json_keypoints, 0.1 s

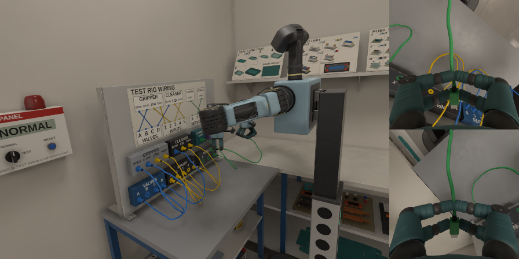R 348 -112 206, 0 0 -100, 57 82 0, 0, tips 19 -5 106, 19 5 106, -19 13 107, -19 -12 107. L 366 209 227, 2 1 -100, -53 85 0, 0, tips 19 6 107, 19 -5 106, -19 -12 107, -19 13 107. Base. Camera -190 1090 602, 60 -76 -23, -79 -60 -8
{"right": {"points": [348.5, -112.4, 325.7, 342.5, -120.3, 205.7, 353.9, -103.8, 205.7], "thumb": [18.6, -5.4, 106.3], "index": [18.6, 5.0, 106.4], "middle": [-18.6, 12.9, 107.2], "ring": [-18.6, -12.3, 107.2]}, "left": {"points": [363.2, 207.9, 347.0, 360.3, 217.6, 227.0, 370.9, 200.6, 227.1], "thumb": [18.6, 5.7, 106.6], "index": [18.6, -5.5, 106.4], "middle": [-18.6, -12.4, 107.0], "ring": [-18.6, 12.8, 107.0]}, "base": [0.0, 0.0, 0.000]}

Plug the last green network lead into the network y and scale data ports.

{"right": {"points": [372.7, -135.7, 343.3, 368.9, -145.1, 223.3, 377.4, -126.9, 223.3], "thumb": [18.8, 4.7, 97.1], "index": [18.6, -10.6, 90.2], "middle": [-18.6, -6.1, 90.1], "ring": [-18.6, 6.4, 90.0]}, "left": {"points": [390.0, 142.3, 353.4, 389.9, 152.6, 233.4, 397.8, 134.0, 233.5], "thumb": [18.6, -5.5, 96.5], "index": [18.6, 10.5, 90.1], "middle": [-18.6, 6.3, 90.6], "ring": [-18.6, -5.5, 91.5]}, "base": [0.2, 0.0, 0.000]}
